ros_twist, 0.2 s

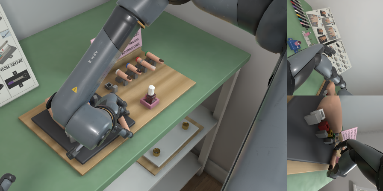R 427 -234 37, -36 -56 -75, 77 -63 10, 49, tips 16 3 124, 28 94 125, 6 44 65, -13 42 58. L 441 168 267, 48 -86 15, -86 -43 28, 96, tips 17 13 122, 29 -106 123, 6 -107 125, -18 -107 121. Base. Camera 133 280 702, 31 -65 -69, -87 -49 8

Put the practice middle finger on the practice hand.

right_twist: {linear: {x: -0.002, y: -0.003, z: 0.028}, angular: {x: 0.00, y: 0.00, z: 0.00}}
right_gripper: {position: 0.034}
right_thumb: {thumb_x: 0.000, thumb_y: 0.000, thumb_z: 0.000}
right_index: {index_x: 0.000, index_y: 0.000, index_z: 0.000}
right_middle: {middle_x: 0.000, middle_y: 0.005, middle_z: -0.004}
right_ring: {ring_x: -0.001, ring_y: 0.005, ring_z: -0.005}
left_twist: {linear: {x: 0.000, y: 0.000, z: 0.000}, angular: {x: 0.00, y: 0.00, z: 0.00}}
left_gripper: {position: 0.096}
left_thumb: {thumb_x: 0.000, thumb_y: 0.000, thumb_z: 0.000}
left_index: {index_x: 0.000, index_y: 0.000, index_z: 0.000}
left_middle: {middle_x: 0.000, middle_y: 0.000, middle_z: 0.000}
left_ring: {ring_x: 0.000, ring_y: 0.000, ring_z: 0.000}
cmd_vel: {linear: {x: 0.000, y: 0.000}, angular: {z: 0.00}}
